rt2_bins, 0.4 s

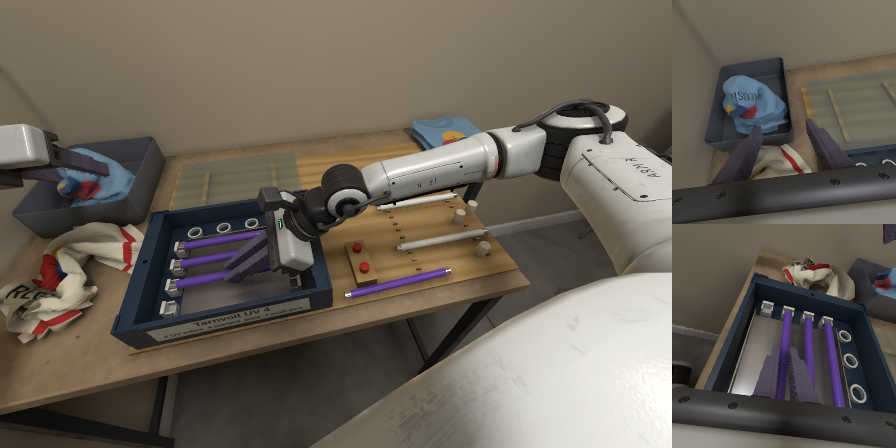R 465 0 861, 27 72 -64, 96 -25 13, 15. L 712 190 984, 68 -18 -71, -25 -97 0, 70. Base. Head -28 47. Camera 140 -37 1273, 60 -32 -73, -47 -88 0

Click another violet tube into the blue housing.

0 128 128 132 127 128 128 202 128 128 128 128 128 128 116 128 128 128 128 128
